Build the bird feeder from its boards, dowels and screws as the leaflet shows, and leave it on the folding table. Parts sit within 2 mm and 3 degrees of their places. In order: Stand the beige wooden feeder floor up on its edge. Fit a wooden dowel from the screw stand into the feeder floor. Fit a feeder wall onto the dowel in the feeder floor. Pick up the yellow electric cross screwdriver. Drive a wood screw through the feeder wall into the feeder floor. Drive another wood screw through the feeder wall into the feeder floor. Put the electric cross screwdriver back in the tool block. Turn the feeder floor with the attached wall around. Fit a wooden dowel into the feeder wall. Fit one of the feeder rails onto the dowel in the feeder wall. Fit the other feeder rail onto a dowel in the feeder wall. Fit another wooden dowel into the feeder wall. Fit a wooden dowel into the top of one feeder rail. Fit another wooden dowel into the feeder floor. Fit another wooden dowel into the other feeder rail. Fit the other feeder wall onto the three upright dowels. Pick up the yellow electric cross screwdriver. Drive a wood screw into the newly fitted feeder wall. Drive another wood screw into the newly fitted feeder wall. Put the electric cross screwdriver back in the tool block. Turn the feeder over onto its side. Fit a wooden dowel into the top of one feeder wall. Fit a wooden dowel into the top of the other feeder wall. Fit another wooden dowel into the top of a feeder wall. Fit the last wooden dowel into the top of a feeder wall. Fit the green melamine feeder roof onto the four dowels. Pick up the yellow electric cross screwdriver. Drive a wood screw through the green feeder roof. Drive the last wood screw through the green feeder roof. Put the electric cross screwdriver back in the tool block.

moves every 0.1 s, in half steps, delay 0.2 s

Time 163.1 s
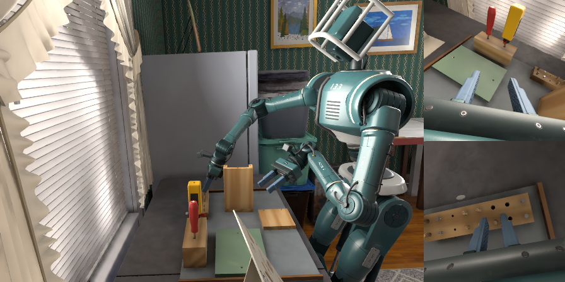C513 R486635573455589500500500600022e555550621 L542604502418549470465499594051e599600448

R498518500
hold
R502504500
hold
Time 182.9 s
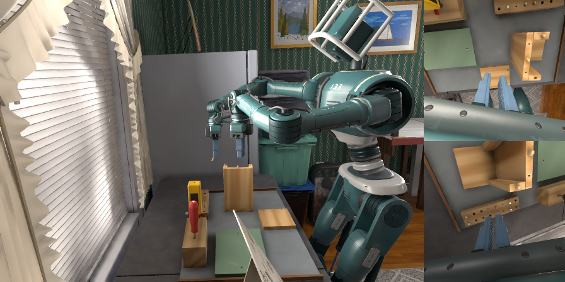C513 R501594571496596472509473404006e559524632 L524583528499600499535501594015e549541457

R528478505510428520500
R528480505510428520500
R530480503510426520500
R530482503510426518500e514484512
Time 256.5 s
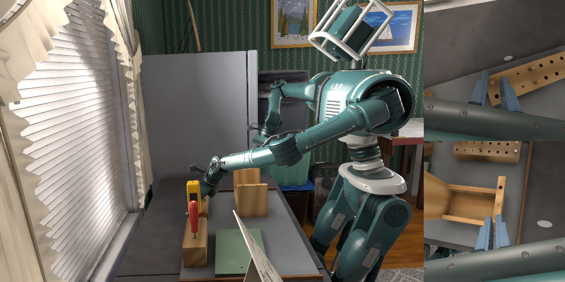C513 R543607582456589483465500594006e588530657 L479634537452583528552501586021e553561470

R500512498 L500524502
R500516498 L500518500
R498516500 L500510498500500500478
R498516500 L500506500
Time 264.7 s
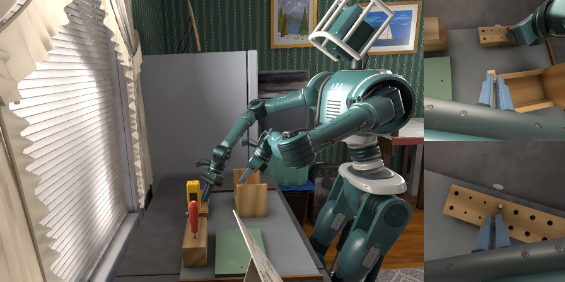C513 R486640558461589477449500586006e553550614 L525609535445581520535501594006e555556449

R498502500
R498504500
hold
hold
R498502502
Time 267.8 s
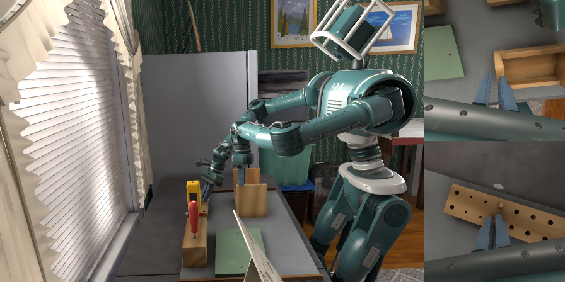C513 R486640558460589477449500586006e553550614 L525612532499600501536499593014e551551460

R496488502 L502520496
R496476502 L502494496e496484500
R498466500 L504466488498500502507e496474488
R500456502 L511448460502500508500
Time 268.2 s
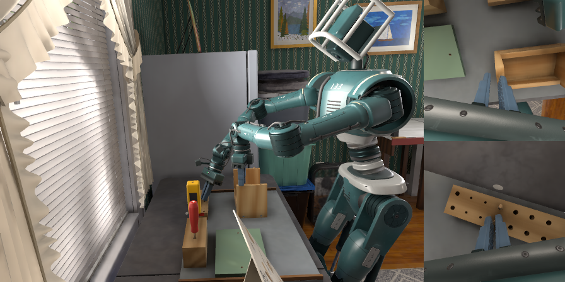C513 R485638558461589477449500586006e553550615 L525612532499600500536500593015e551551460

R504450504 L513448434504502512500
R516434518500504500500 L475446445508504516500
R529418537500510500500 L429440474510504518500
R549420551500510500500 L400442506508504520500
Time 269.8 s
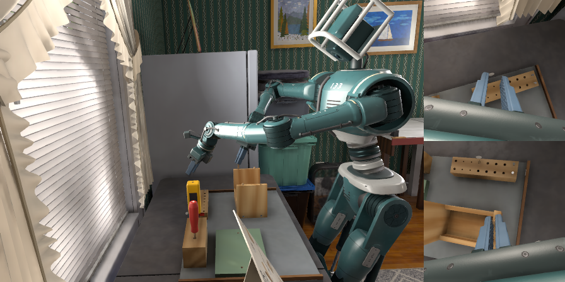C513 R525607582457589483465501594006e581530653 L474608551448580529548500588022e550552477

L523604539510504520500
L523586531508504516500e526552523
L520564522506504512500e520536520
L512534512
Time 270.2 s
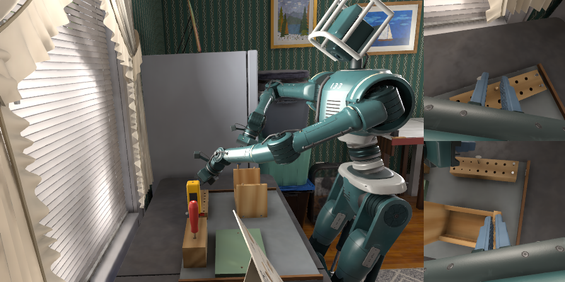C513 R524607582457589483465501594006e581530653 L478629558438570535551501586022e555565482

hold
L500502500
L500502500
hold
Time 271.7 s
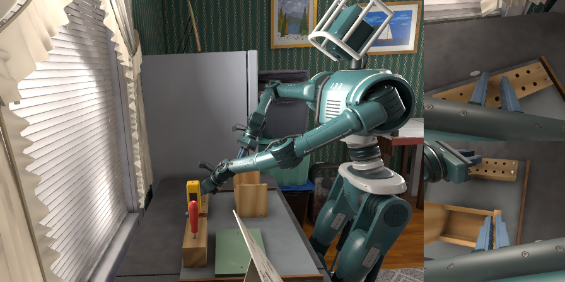C513 R525608582457589484466500594006e580530653 L479636560437568537552501586022e558569486

R498516500 L500512500500498500478
R498518500
R498518500
L498502500
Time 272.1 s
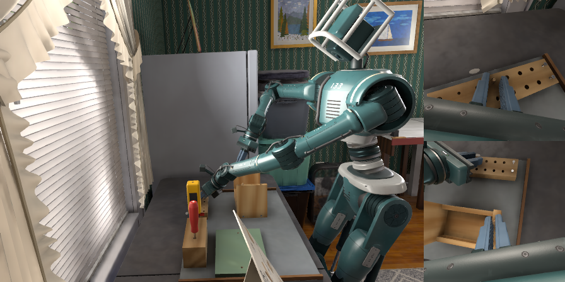C513 R525610582456589484466500594006e580531653 L479638560437568537551501586015e559570488

hold
R498514500
hold
hold
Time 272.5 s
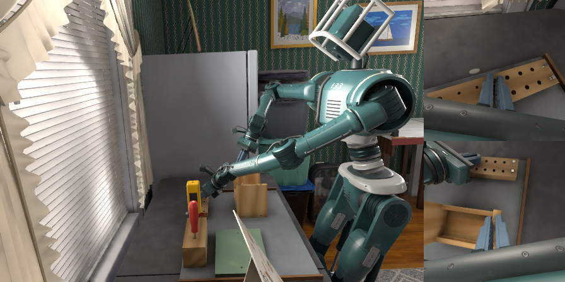C513 R525610582456588484466500594006e580532652 L479638560437568537551501586006e559570488

hold
hold
L496504500
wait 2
R500508500500500498510
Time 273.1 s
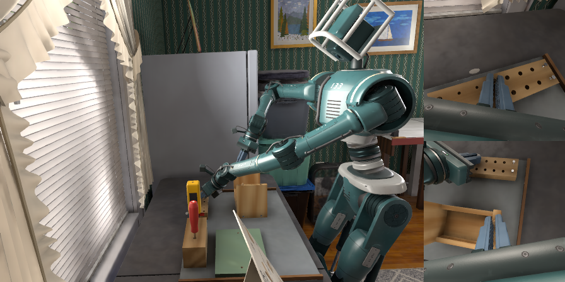C513 R525610582456588484466500594006e580532652 L479638560437568537551501586006e559570488

R500502500500500500509
R500500500
R500494500
R500484500
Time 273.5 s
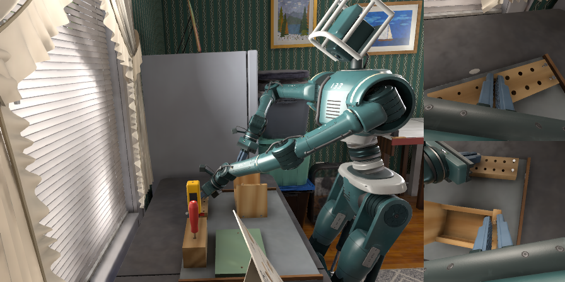C513 R525611582456589484466500594015e580532652 L479638560437568537551501586006e559570488

R498478502502500494500 L498504498500500500500
R498484508509500476500
R498494512515500458500
R498500512519500448500
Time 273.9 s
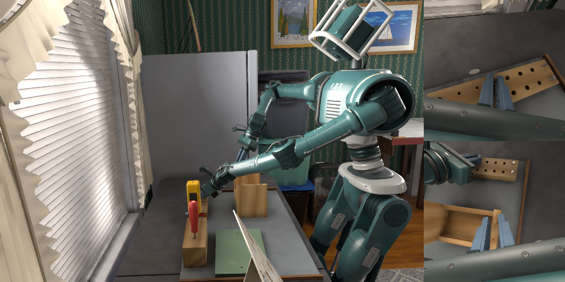C513 R525607583459590485466500594015e579529652 L479638560437568537551501586006e559570488

R500502512519500448500
R502510508513500460500
R502518504507500476500
R502528502504500488500e480504480
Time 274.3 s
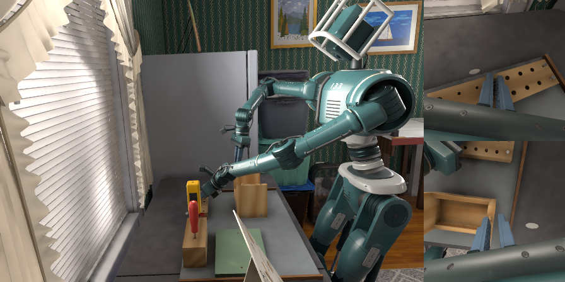C513 R525607585489599496466500594015e570525645 L479638560437568537551501586006e559570488

R500534502502500496500
R500546502
R500552502
R500552502 L498504502
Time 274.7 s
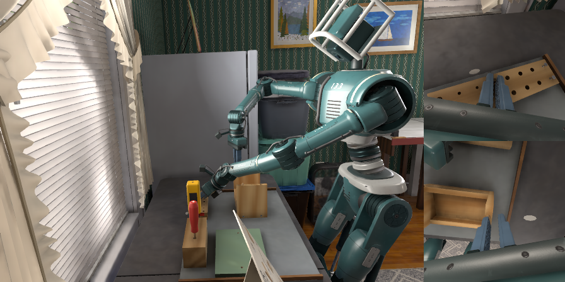C513 R525610585500600499466501594015e566526641 L479638560437568537551501586006e559570488

R500552502
R500550502
hold
R494504502500500500500 L496506500
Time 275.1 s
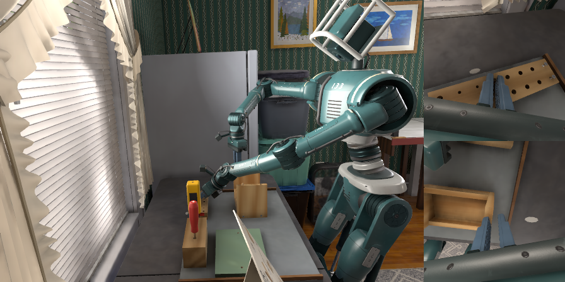C513 R525612585500600499466501594014e566527641 L479638560436568537551501586006e559570489

hold
hold
hold
hold
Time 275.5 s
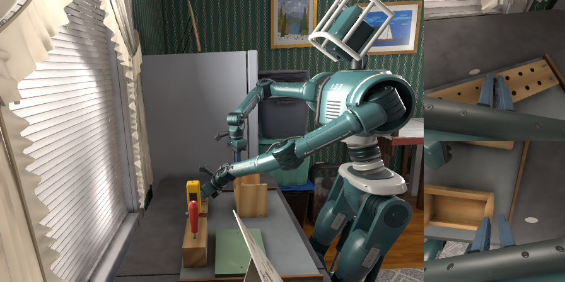C513 R524612585500600498465502594015e566527641 L479638560437568537551501586006e559570488

R506496500502500500500 L500498498498498498500
R508486502 L502490498
R504474502502500500500 L502476498498498498500
R502472500 L502466500
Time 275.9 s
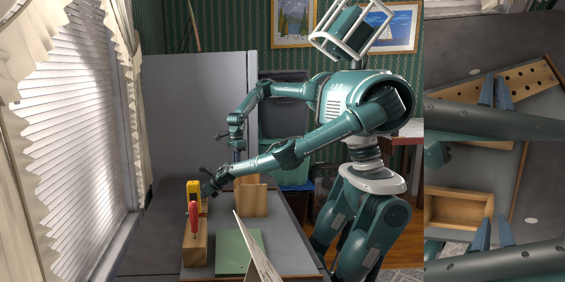C513 R525611585500600499465501594015e567526641 L479638560437568536551501586006e559570487

R502482498 L502458502
R500494500 L504450504
L516426514500502500500
L532404523500504500500e479460464
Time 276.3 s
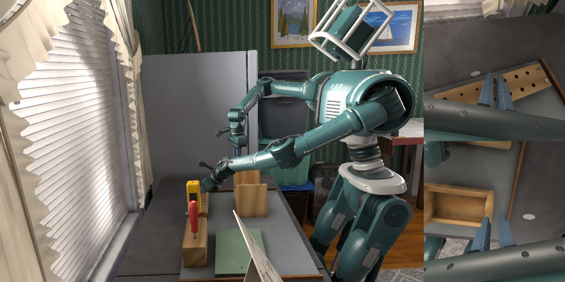C513 R525607585500600500465500594015e567525642 L479632560437569535550501587006e557568484

L552398515500506500500e479458452
L570406499e485466440
L584422478500504500500e494476424
L593438464500504500500e500482422
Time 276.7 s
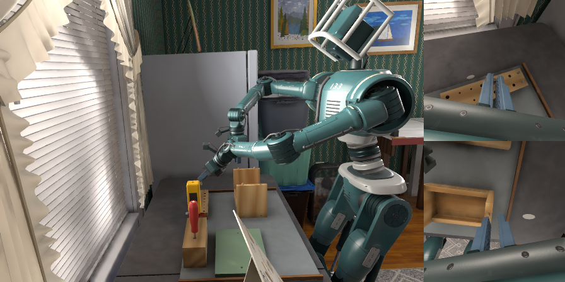C513 R525607586500600500465500594015e567524642 L485614563437569537552502585006e553561476

L599456452500504498500
L603472446500504498500
L607490444500504500500
L609502444500504500500e525512433
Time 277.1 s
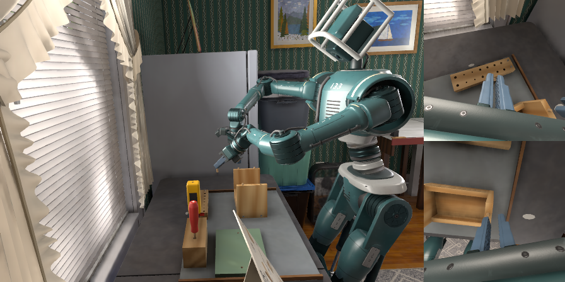C513 R525607586500600500465500594015e567525642 L507598555438568539554501584006e554557456

L609514444e529516439
L605522446500502498500e533522445
L597530452500502498500e535528453
L585536460500502500500e535530463
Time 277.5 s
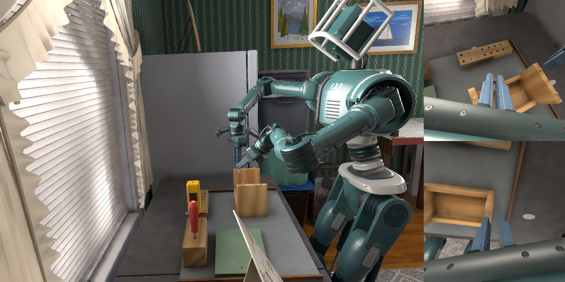C513 R525607586500600500465500594015e567524642 L529598543439568541556500583006e560561443

L553532475
L520524490
hold
hold
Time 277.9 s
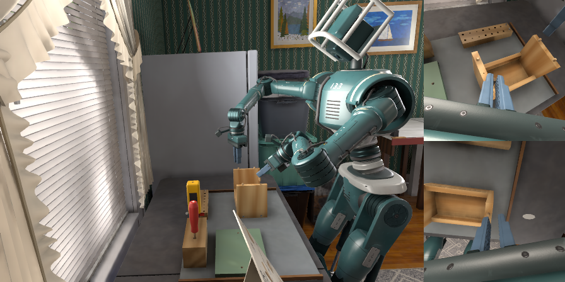C513 R525607586500600500465500594015e567524642 L543604536439567542557500582006e565565438

hold
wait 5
L502502500500502500500
L502504500
L502508498500502500500
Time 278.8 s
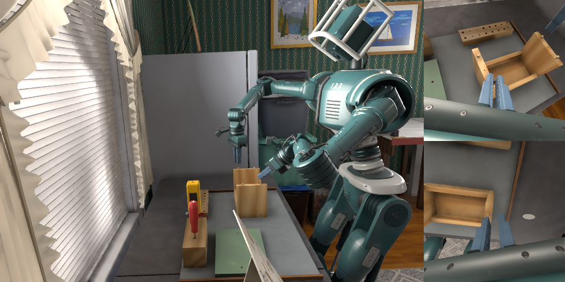C513 R525607586500600500465500594015e567524642 L544605536440568542557500582006e565566438

L500512498
L500516500
L498516502
L498516502
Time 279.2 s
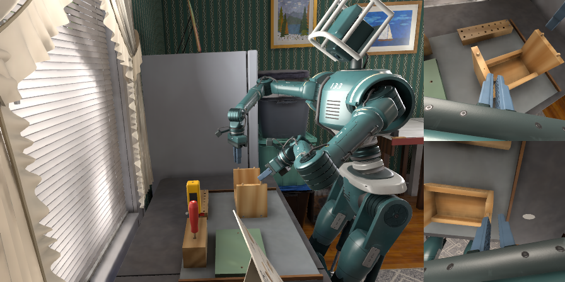C513 R525607586500600500465500594015e567524642 L544607536440568543558500581006e566566437

L498516502
hold
hold
hold
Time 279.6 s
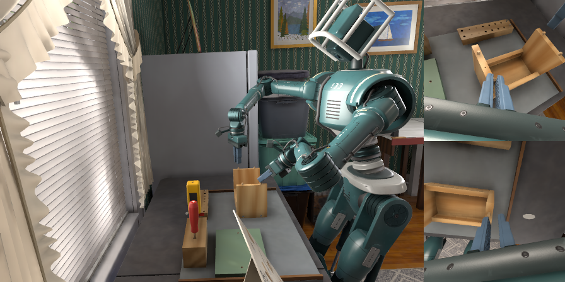C513 R525607585500600500465500594015e567524642 L544608535439567543558500581006e567567437

L500506502500500498510
L500502500500500500509
L500498500
L502494500
L500486500498500498500
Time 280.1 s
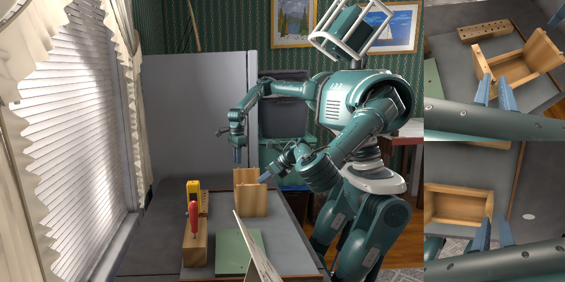C513 R525607586500600500465500594015e567525642 L544608536439567543558500581015e567568437

L498482500494500492500
L496488498484500478500
L496498496475500463500
L496502494471500457500e457452537
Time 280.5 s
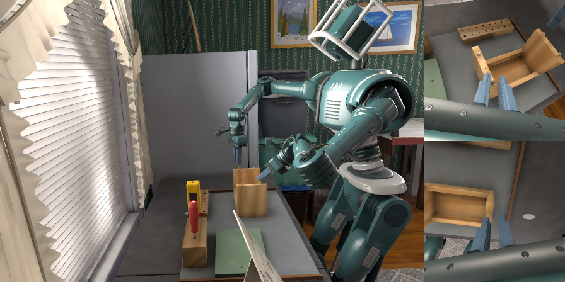C513 R525607586500600500465500594015e567524642 L544606535445573539558500581015e564564439

L498502494469500455500
L498502492469500455500
L500500492469500455500
L500500492469500455500
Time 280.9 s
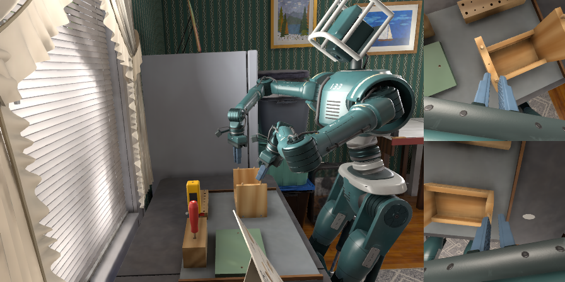C513 R525607586500600500465500594015e567525642 L543607534471593520558501581015e556556447

L500500494471500457500
L502510496481500472500
L502520498492500488500
L502528498
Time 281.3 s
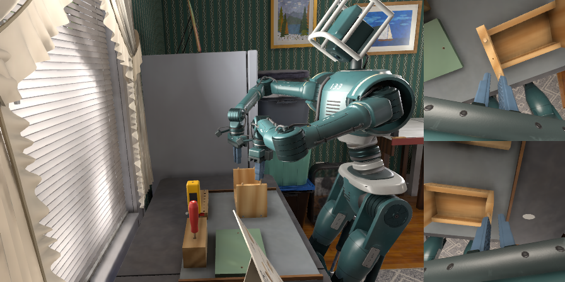C513 R525607586500600500465500594015e567525642 L542607532496600502559501581015e552553455

L500538498
L500546498498500500500
L500550496
L500552496
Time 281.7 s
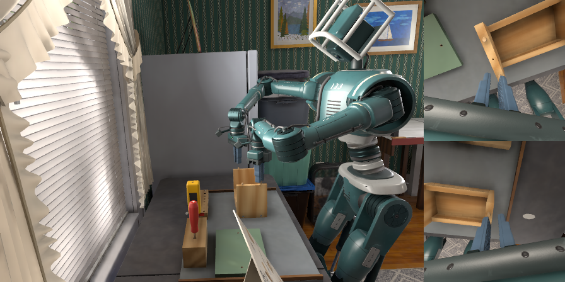C513 R525607585500600500465500594015e567525642 L542610532499600501559500581015e552554457

L500552496
L500550496
hold
hold
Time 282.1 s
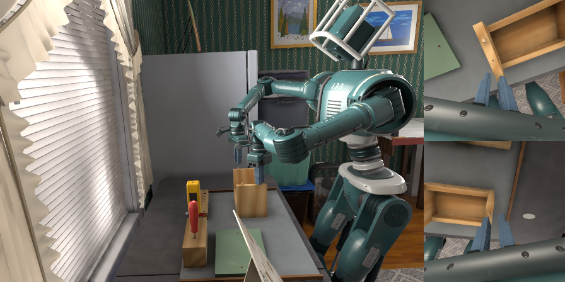C513 R526607585500600500465500594015e567525642 L543612532499600502559499581015e553555457

L500534496
L500518496
L498492494496498500500e496486500
L494472484496494500540
L479488454498486502540
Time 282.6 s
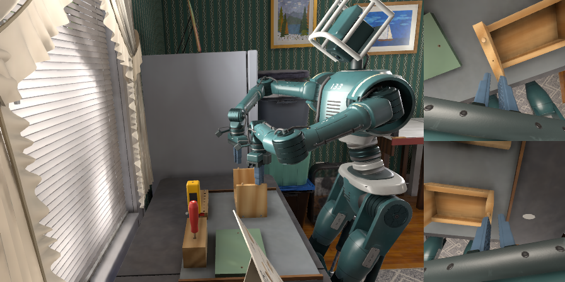C513 R525607586500600500465500594015e567525642 L542611532500600500559500581015e552554457

L468526421500476502540
L458552401500470500540
L458556401500470500540
L458556403500472502540
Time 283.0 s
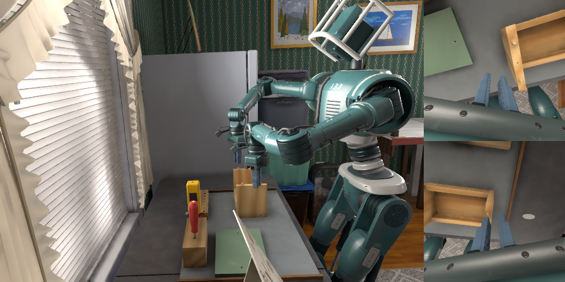C513 R525607586500600500465500594015e567525642 L537613521499600500548501588015e554553449

L458556403500472502540
L460556403500470500536e533506451
L458556401500470500500e531504459
L458556403500470500500e529508467
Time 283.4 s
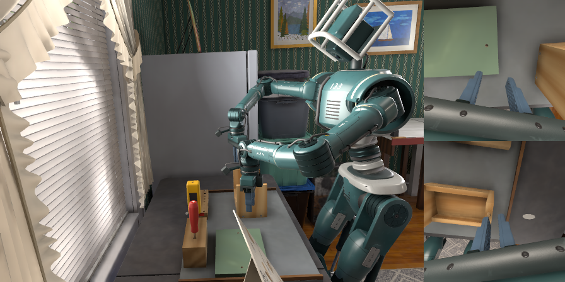C513 R525607586500600500465500594015e567525642 L527626497500600499526501597052e564557433

L460554405500472502500e527510473
L468546421498476502500
L475532443498482500500
L487516474500490500500
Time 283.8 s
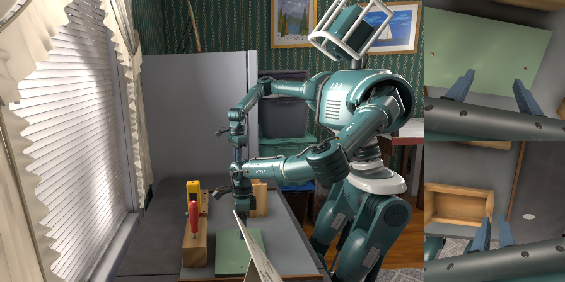C513 R525607586500600500465500594015e567524642 L519637478500600499506501600070e569559427

hold
L500500498
hold
L500502500
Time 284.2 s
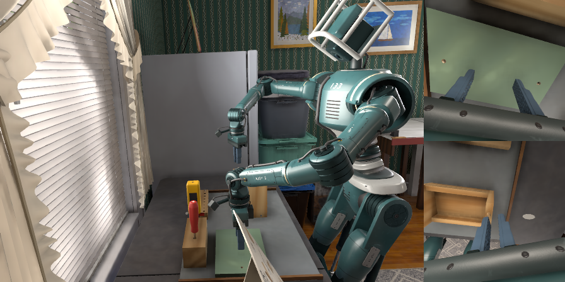C513 R525607586500600500465500594015e567524642 L518639474500600499502501600070e570559426

L500510502
L500520500
L500528498
L498528498
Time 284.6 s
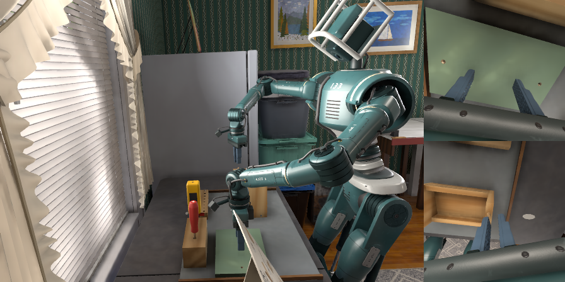C513 R525607586500600500465500594015e567524642 L518641474500600499502501600070e570560426

L498522500
L500514502
hold
L504508500500500500500
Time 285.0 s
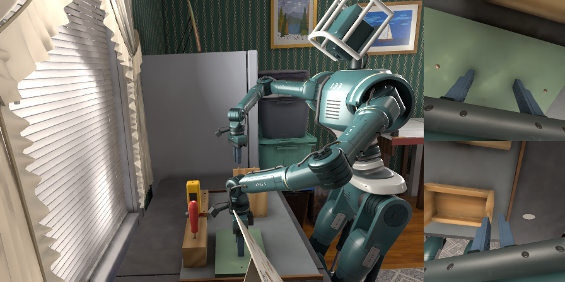C513 R525607586500600500465500594015e567524642 L518645474500600499502501600070e570562428

L514508506
L528508513
L546508521
L555508525
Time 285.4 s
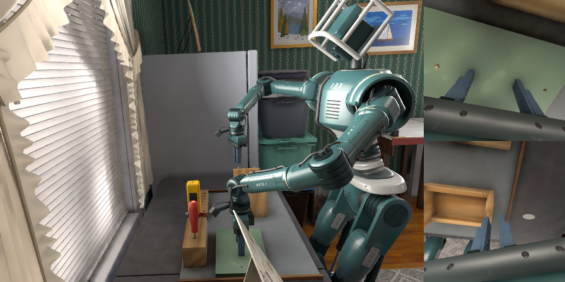C513 R525607586500600500465500594015e567524642 L519645475499600499502501600070e571562427

L552508523
L540508517
L524508509
hold
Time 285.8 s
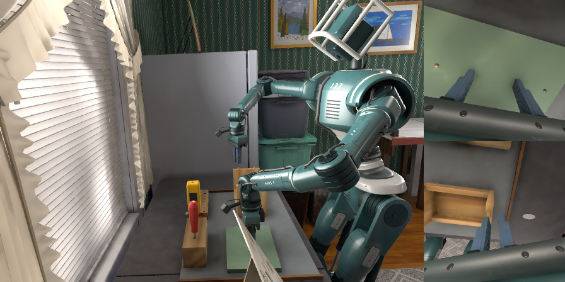C513 R525607586500600500465500594015e567524642 L528645480499600499502501600070e573563425

hold
R501494474494506504529 L506502500
R501486446490512508500 L506494498500500500460
R504482414488514510500 L502472486504502502500e508480478
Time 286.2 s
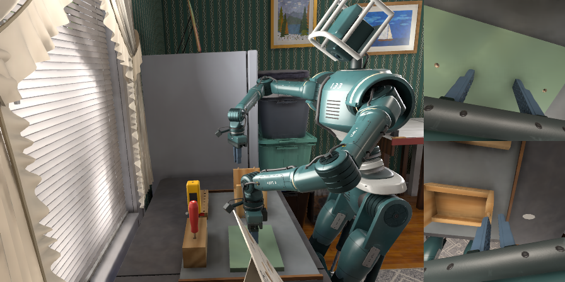C513 R525606584499600498467502594017e567524641 L530645480499600500502501600070e574563425

R506480394488514510500 L499456472510502506500e523466458
R509482382488514508500 L497468444522504514500
R509486380490512508500e453490431 L496490418534506521500
R509494378490510508500 L496502404538508523500
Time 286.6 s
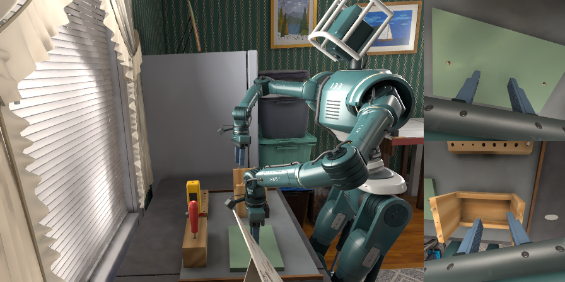C513 R526602563492599490477508597044e560524633 L530639474494600507504493600041e579558417

R507502378490510506500 L496500406538508523500
R507514382490510506500 L496498422530506521500
R506524384490510508500 L495498440522504516500
R506538390490510508500 L497500470512504508500
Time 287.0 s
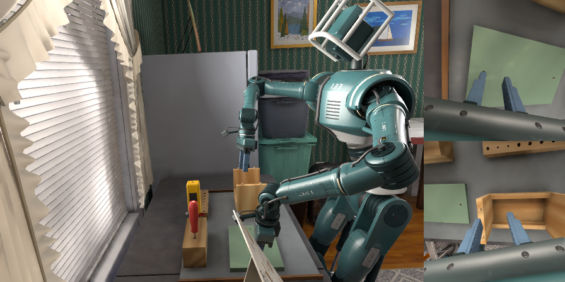C513 R528603537487598484484514598044e551525616 L529639456481593533512469594030e598552404

R506554398490510506500
R506572410490510506500
R504588426492510508500
R503602444492510508500
